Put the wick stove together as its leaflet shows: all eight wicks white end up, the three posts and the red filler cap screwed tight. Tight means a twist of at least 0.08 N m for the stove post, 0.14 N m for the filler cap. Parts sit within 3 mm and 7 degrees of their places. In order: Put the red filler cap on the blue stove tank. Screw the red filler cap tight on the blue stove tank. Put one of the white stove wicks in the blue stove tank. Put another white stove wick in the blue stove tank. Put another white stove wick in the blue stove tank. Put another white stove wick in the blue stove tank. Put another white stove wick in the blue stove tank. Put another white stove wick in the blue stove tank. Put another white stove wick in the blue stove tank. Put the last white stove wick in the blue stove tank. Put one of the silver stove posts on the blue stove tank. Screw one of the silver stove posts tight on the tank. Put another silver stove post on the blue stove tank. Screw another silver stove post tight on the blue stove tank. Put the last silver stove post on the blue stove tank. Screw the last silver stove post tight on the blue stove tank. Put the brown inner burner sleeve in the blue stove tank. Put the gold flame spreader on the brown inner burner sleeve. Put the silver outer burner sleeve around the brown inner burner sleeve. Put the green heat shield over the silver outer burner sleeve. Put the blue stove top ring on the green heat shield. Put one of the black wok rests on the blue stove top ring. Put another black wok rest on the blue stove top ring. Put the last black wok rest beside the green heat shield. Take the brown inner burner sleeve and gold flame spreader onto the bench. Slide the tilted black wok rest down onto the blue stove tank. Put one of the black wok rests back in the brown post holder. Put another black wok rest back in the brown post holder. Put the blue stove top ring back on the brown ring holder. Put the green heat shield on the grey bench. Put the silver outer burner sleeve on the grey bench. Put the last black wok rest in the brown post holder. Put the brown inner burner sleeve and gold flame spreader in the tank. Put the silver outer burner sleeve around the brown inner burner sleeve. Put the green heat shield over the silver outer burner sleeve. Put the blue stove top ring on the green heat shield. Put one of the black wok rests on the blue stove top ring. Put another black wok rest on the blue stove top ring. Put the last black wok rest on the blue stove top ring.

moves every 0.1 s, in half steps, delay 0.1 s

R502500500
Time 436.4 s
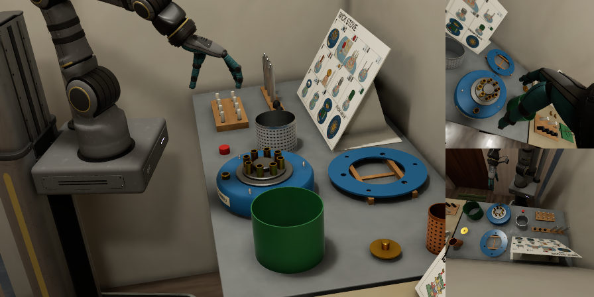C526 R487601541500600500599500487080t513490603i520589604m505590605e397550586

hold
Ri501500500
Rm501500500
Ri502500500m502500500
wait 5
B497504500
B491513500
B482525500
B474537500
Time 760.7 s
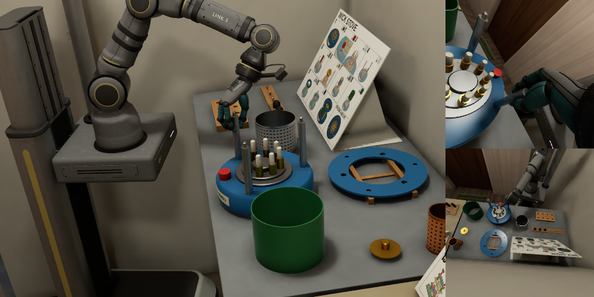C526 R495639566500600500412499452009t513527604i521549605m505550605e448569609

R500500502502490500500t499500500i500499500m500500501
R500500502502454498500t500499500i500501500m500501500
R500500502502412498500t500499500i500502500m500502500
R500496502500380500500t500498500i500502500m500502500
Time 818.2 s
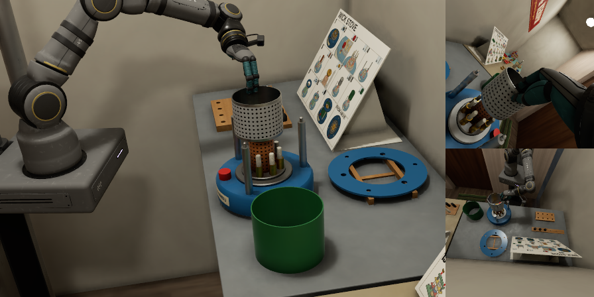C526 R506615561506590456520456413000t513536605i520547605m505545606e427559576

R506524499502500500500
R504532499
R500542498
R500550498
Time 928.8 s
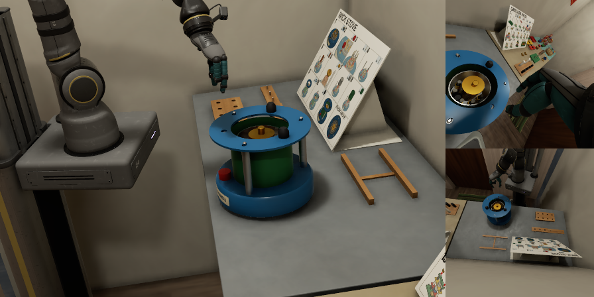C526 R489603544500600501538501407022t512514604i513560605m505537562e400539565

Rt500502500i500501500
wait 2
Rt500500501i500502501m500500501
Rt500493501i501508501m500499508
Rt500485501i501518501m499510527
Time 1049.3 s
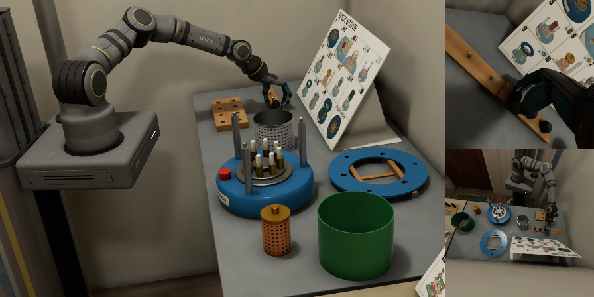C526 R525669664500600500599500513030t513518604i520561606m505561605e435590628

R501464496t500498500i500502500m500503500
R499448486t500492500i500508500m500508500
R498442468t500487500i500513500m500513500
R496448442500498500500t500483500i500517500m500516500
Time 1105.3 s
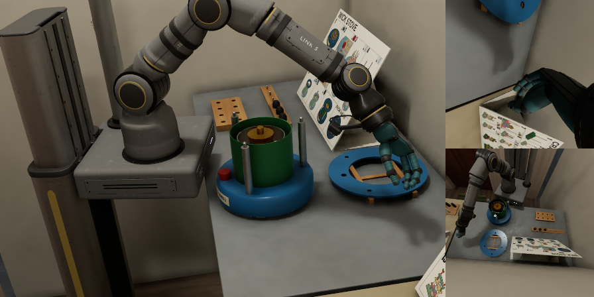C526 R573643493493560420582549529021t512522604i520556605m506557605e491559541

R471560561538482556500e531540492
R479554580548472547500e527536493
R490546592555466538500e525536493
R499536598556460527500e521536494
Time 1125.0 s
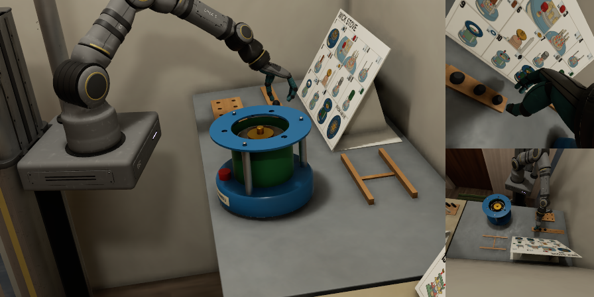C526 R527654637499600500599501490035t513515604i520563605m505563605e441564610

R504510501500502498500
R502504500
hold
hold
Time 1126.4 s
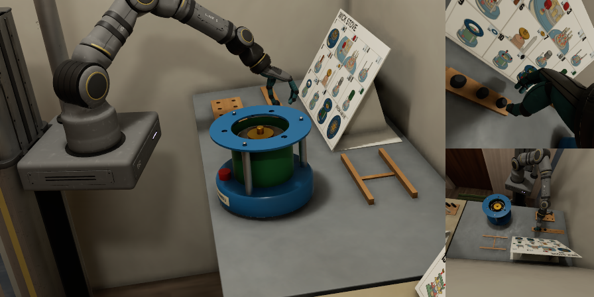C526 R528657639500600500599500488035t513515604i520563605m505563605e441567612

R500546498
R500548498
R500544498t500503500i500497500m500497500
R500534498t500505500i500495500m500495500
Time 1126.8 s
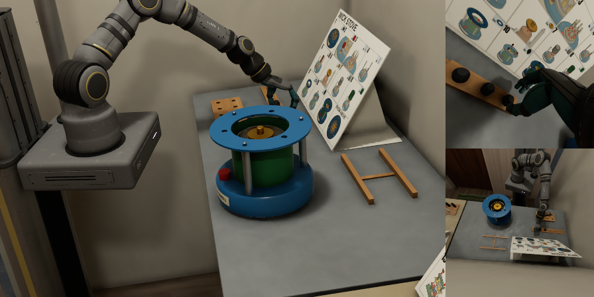C526 R528664639500600500599500488035t513515604i520563605m505563605e443571615

R500524498i500495500
R500514498t500504500i500495500m500495500
Rt500504500i500495500m500495500
Rt500504500i500495500m500495500
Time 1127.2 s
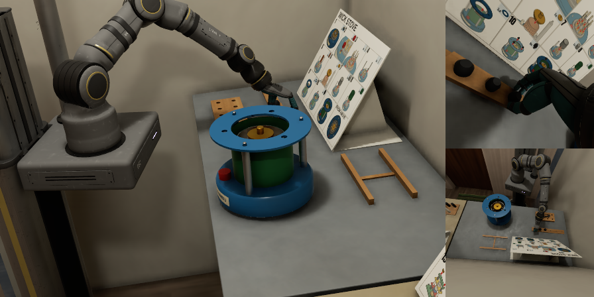C526 R528669639500600500599500488025t513520604i520558605m505558605e443575617

Rt499504500i500495500m500495500
Rt499500500i500495500m501500500
Rt500503499i500498499m500498499
Rt501508498i499497499m500496498
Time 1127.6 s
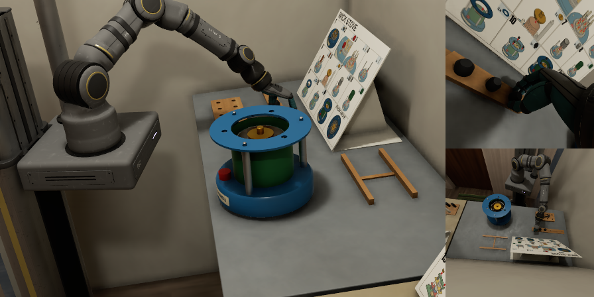C526 R528669639500600500599500488019t513522605i520554606m505554606e443575617

Rt501513496i499496498m499494497
Rt501510498m500495498
Ri499495499
Ri499495499
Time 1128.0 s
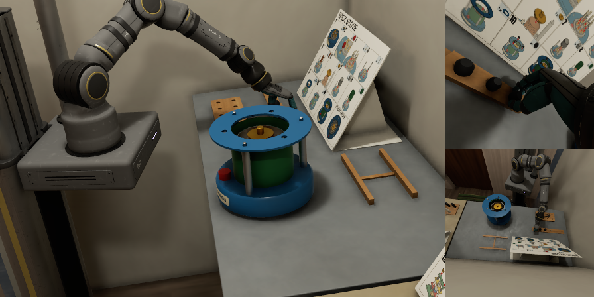C526 R528670639500600500599500488017t513523604i520553605m505554605e443575617

Rt500510498
hold
R500496498t501511497m499494498
R500484498
R500470498i499494498
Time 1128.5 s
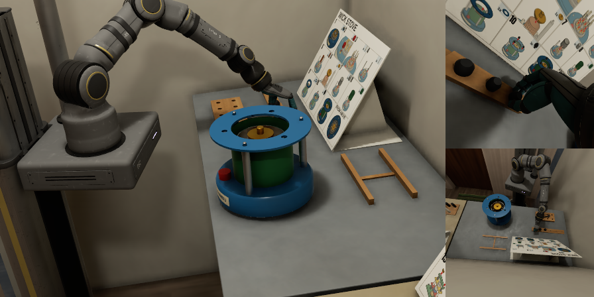C526 R528669639500600500599500488017t513523605i520553605m505554605e443575617

R501450496500502502500m500494498
R502434489t500511497
R503422473500506500500t500513496i499494498m500494498
R503416453500508500500
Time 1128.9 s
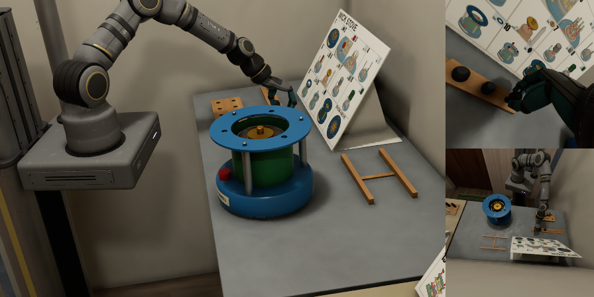C526 R528662639500600500599500487017t513523604i520553605m505553605e442570614

R505412434500514500500
R508408419500516500500m500493497
R509406413500518500500
R509404411500518500500
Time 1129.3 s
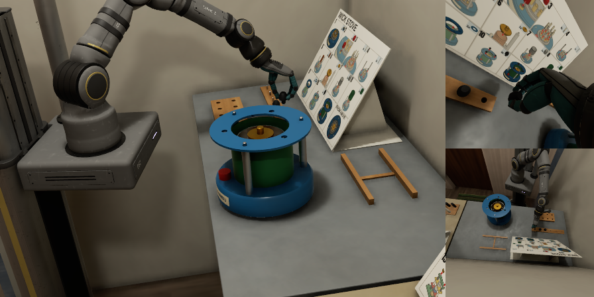C526 R529647629500600500598500480017t513524604i520553605m505554605e439560607

R508406409500518502500
R508406409500518502500
R509412402498518502500
R510420396498518500500
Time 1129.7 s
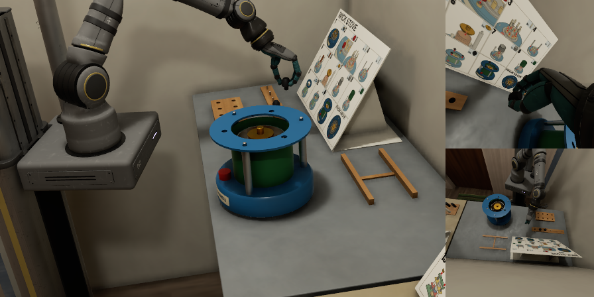C526 R530631613500600501595500470017t513524604i520553605m505553605e436552598

R512438387500518500500
R512454379500518500500
R513472373500518500500
R511484371498518500500
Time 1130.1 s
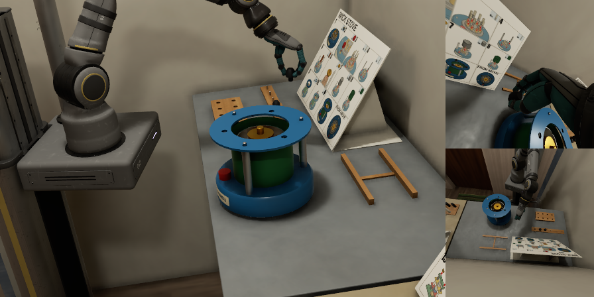C526 R532619594500600501591500459017t513524604i520553605m505553605e434547589

R511492371498518500500
R510494369500518500500
R506494368500516500500
R496496370500514500500
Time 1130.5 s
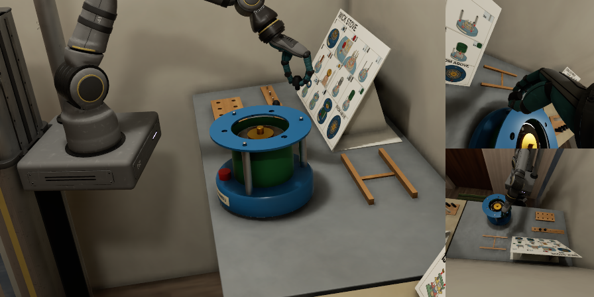C526 R534616571500600500586500449017t513524604i520553605m505553605e435546584

R479496374500512500500
R461498379500512500500
R450498392500510500500
R448502404498508500500
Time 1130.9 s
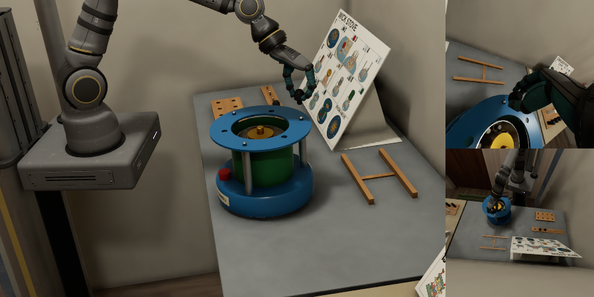C526 R532616549500600501582500443017t513524604i520553605m505553605e435545577

R454504422
R460510435500504500500
R473514456
R485518475
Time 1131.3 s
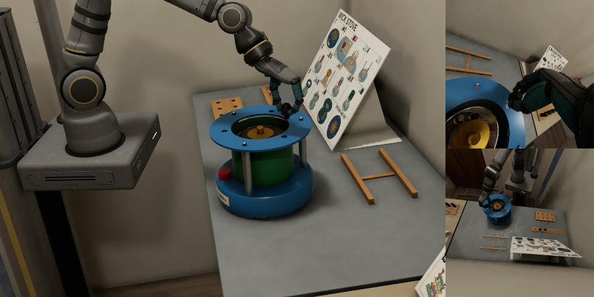C526 R523617534500600500580500440017t513524604i520553605m505553605e431543573

R494516491
R499510496
R500506498
hold
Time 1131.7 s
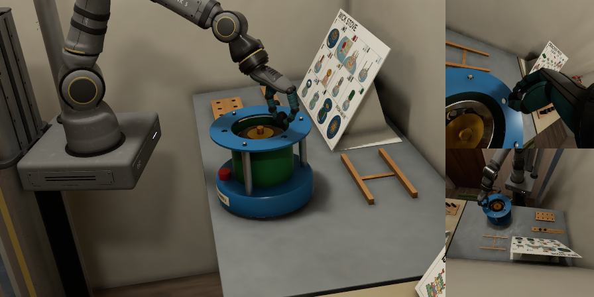C526 R521620531500600500579500439017t513524604i520553605m505553605e431543572

hold
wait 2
R502500500
R504504501
R504508501
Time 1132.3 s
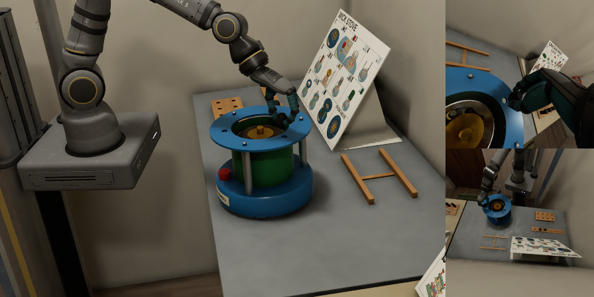C526 R521620531500600500579500439017t513524604i520553605m505553605e432543572

R502514500
R500518500
R500520500
R500520500
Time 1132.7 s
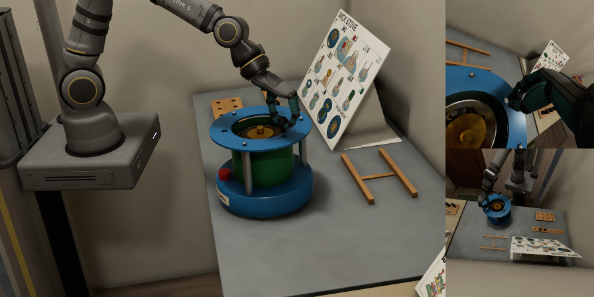C526 R521623531500600500579500439017t513524604i520553605m505553605e433544572

R502520498
R502516498
R500514500
hold
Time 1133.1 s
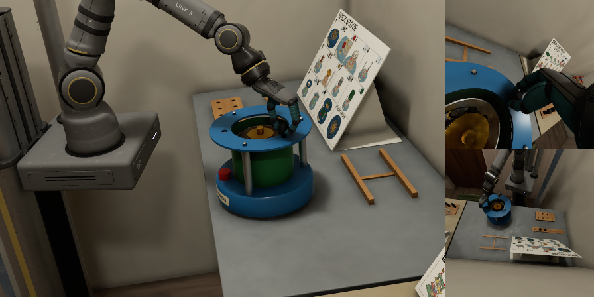C526 R522626531500600500579500439017t513524604i520553605m505553605e434545572

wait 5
R500500500
hold
hold
R500506500t500507498i500497499m500497499
R500510500t501500500i500499500m500499500
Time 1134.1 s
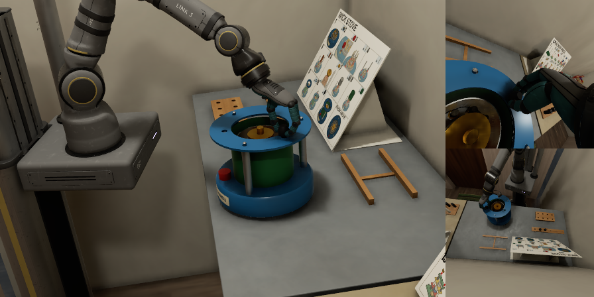C526 R521627531500600500579500439017t513524604i520553605m505554605e435545573

R500510500t500499500i500501500m500501500
Rt500498500i500502500m500501500
Rt500498500i500502500m500502500
Rt500497500i500503500m500503500
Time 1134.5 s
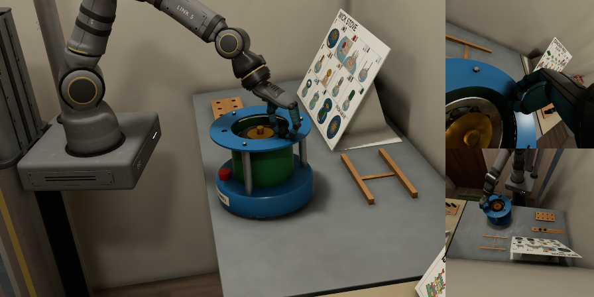C526 R521628531500600500579500439021t513522604i520555605m505555605e435545573

Rt500496500i499506500m500506500
Ri499507500m500507500
Ri500507500m500506500
Rm501504500
hold
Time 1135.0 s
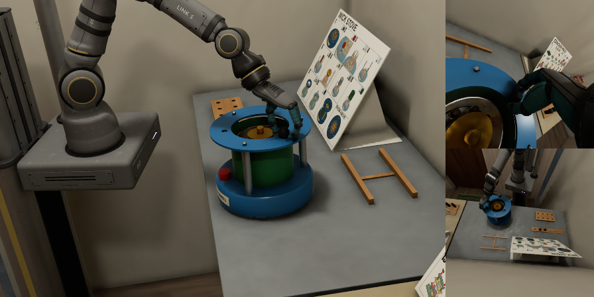C526 R521628531500600500579500439031t513518604i520562605m505562605e435545573

R500498498i500499500
R500482498i500498500
R500464500t500498500i500499500m500501500
R502452510500498500500m499500500
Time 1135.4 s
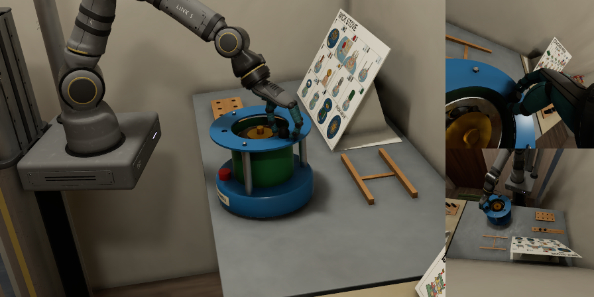C526 R521627531500600500579500439033t513517604i520562605m506564605e435545573

R503452524500496500500
R504468548500492500500m500499500
R504486569500488500500
R504504593500484500500
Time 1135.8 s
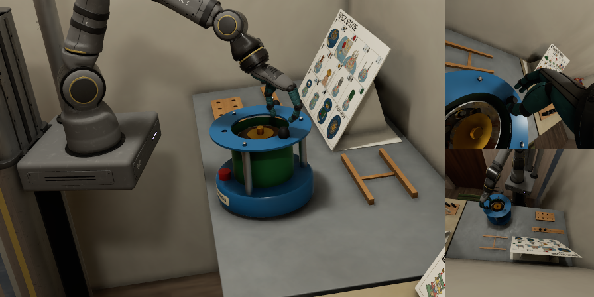C526 R522620537500600500581500441034t513516604i520563605m505564605e431543573

R506512611500482500500
R508518631500478500500
R507522646500476500500e495502536
R507526656500474502500
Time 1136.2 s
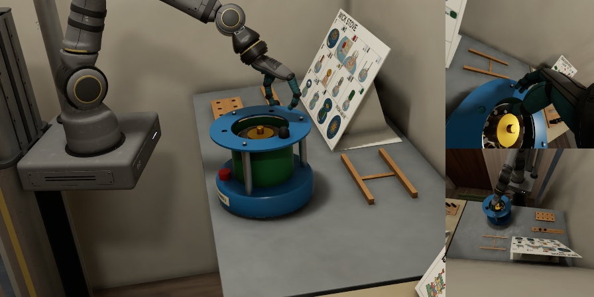C526 R523622557500600500587500451034t513516604i520563605m506563605e428542576

R507532658500474502500
R507542656500474500500
R509550655502474500500
R508556653502474500500
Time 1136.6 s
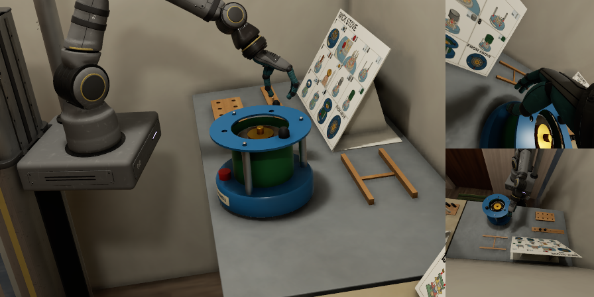C526 R524628585500600499594500466034t513516604i520563605m506563605e429544584

R508558653502474500500
R506558652502474500500
R506558652502474500500
R507558647502474500500
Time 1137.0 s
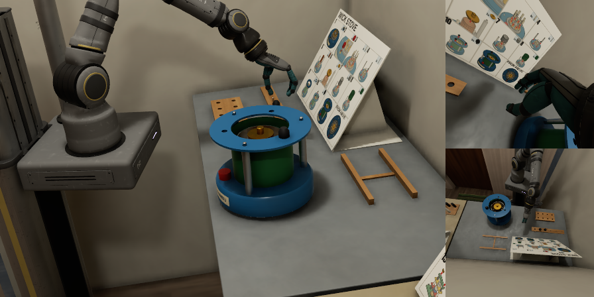C526 R525638612500600500598500481034t513516604i520563605m506563605e434550595

R508556643500476500500
R506550631500478500500
R505544615502480500500
R505538595502482498500
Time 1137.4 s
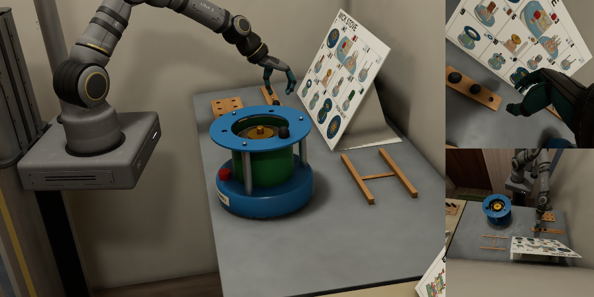C526 R526648637499600499600501495034t513516604i520563605m506563605e439559606

R505534575502486498500
R502530551
R502526528502494500500
R502518512
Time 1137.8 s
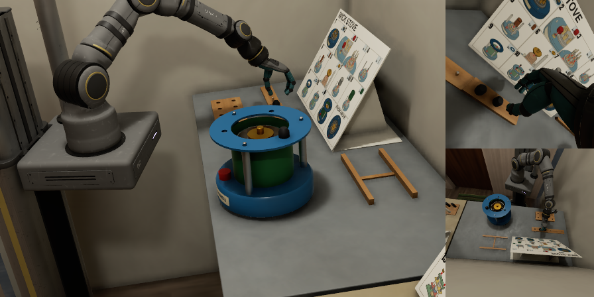C526 R527654650500600499600500503034t513516604i520563605m506563605e442567612

R503510504
R500504502
hold
hold
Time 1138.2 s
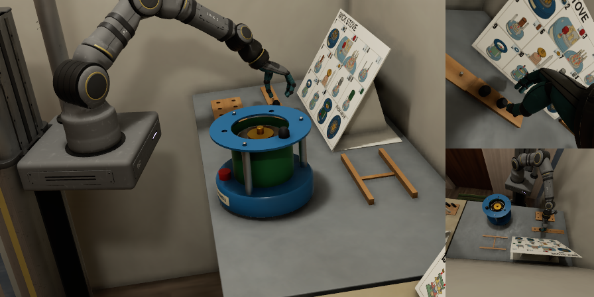C526 R527657652500600500600500504034t513516604i520563605m506563605e443570613

hold
hold
hold
R501498496
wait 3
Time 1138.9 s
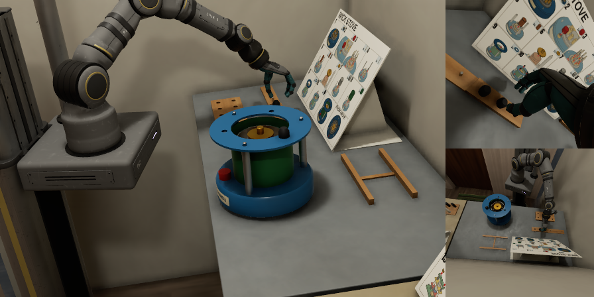C526 R527656652500600500600500504034t513516604i520563605m506563605e443569613

R500510498
R500522498
R500538498
R502544498
R501546496
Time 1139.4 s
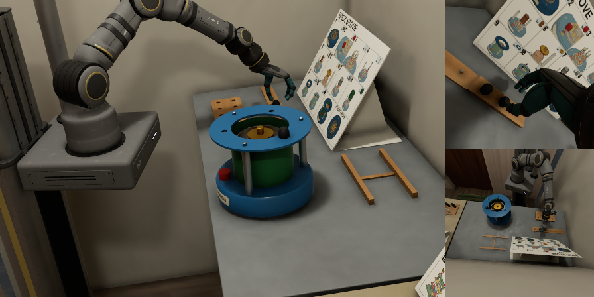C526 R527660652500600500600500504034t513516604i520563605m506563605e443571614

R501542496t500503500i500497500m500497500
R499534496t500505500i500495500m500495500
R500524498i500495500
R500514498t500504500i500495500m500495500
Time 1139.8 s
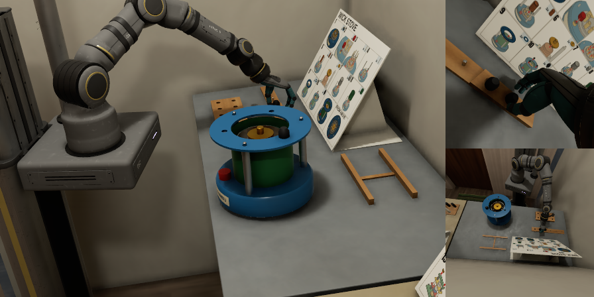C526 R527668651500600500600500504030t513518604i520560605m506561605e444576616

Rt500504500i500495500m500495500
Rt500504500i500495500m500495500
Rt500504500i500495500m500495500
Rt500499500i500499500m500495500
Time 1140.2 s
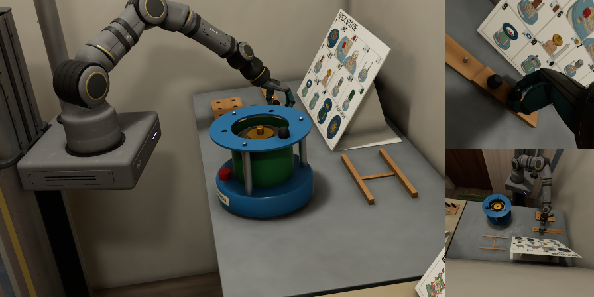C526 R527670651500600500600500504020t513522605i520555606m506555605e445577617

Rt500503499i500498499m500499499
Rt500509497i499496498m500497498
Rt501514497i499495499m499497498
Rt501510498i499496499
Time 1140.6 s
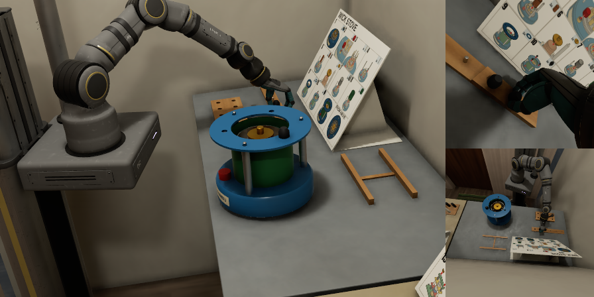C526 R527670651500600500600500504018t513523604i520553605m506554605e445577617

R502498498i499495499
Rt501509498
Rm500496498
Rt501510497
R500496498
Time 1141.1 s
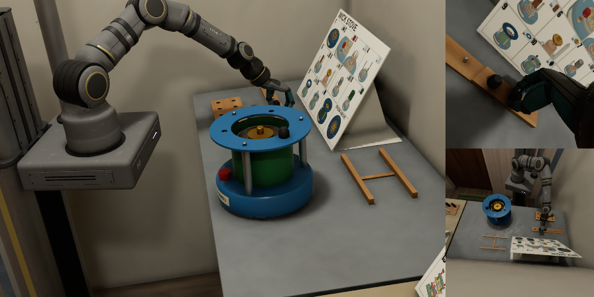C526 R527670651500600500600500504018t513523604i520554605m505554605e445577617

R500484498t501511497i499494498m500496499
R500468498
R501450494
R499438486500502500500m500495498
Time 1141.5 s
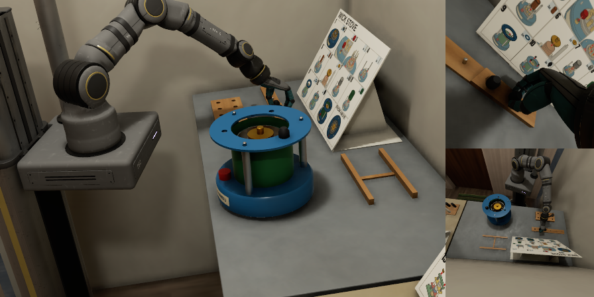C526 R527668651500600500600500504017t513523604i520553605m505554605e444576616

R497440464500506500500t501512497
R492446442500510500500i499493498m500494498
R489448416500514500500
R489444402500518500500
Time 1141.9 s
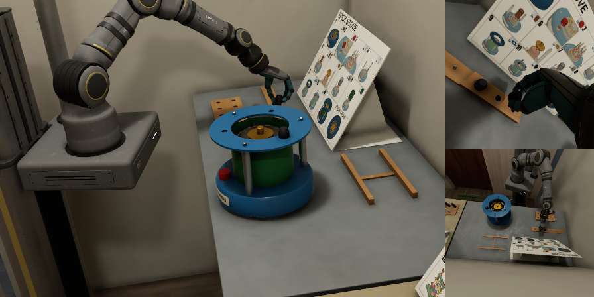C526 R527658646500600500600500501017t513523604i520553605m505554605e442568613

R488440390498520500500
R487438386498520500500
R487436382498520500500
R487436382500520500500
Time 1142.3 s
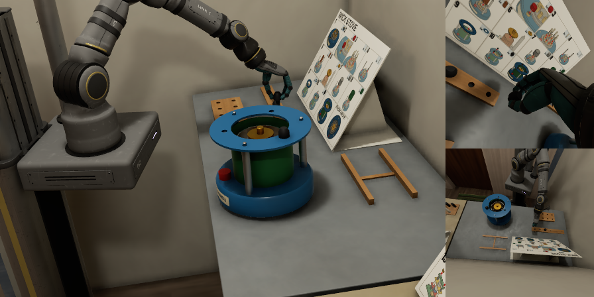C526 R524648628501600500600499490017t513523604i520553605m505553605e437557605

R487436382500520502500
R487436384500520502500
R487436384498522502500
R487436382498522500500
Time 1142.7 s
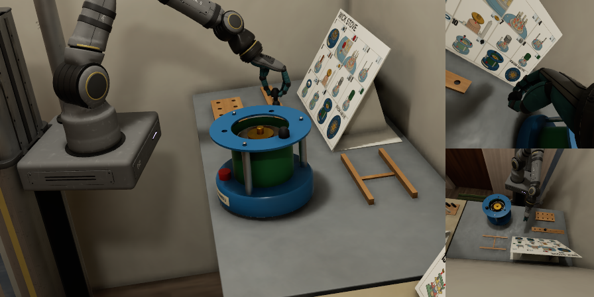C526 R522636608500600501598500478017t513523604i520553605m505553605e431548595

R487438382498522500500
R487440384500520500500
R488446388500520500500
R489454396500518500500
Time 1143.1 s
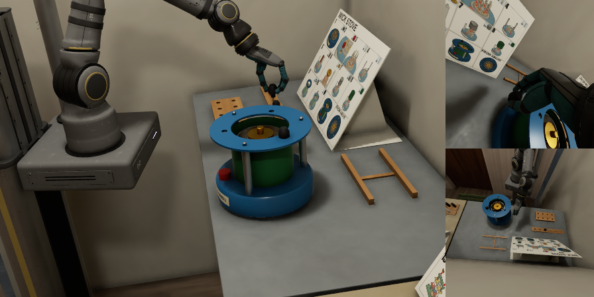C526 R520625587501600500594500466017t513523604i520553605m505553605e425542584

R490466408500516500500
R491478424498514502500
R493494444
R497504464498506500500
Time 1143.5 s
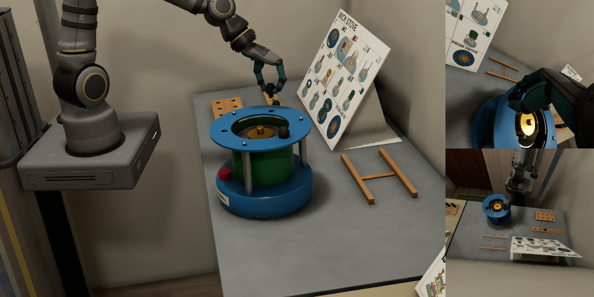C526 R518619571501600500590500456017t513523604i520553605m505553605e421540576

R500508480500504500500
R500506488
hold
hold
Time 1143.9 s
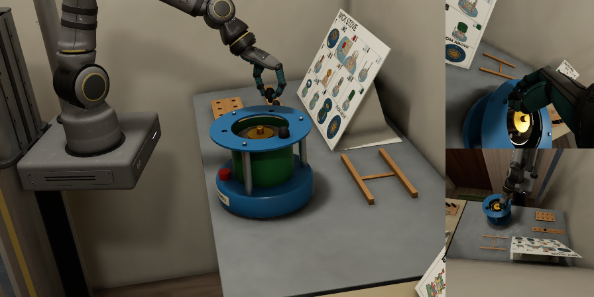C526 R517620566500600500589500454017t513523604i520553605m505553605e421540576

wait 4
R502500498
R504504497
R504508497t500513496
R502514500
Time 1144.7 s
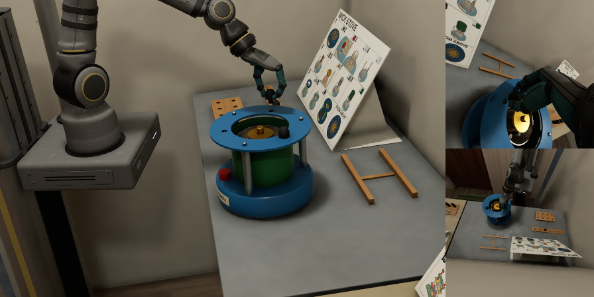C526 R517620566500600500589500454017t513523604i520553605m505553605e421540576

R500518500
R500522500
R500522498
R500520498
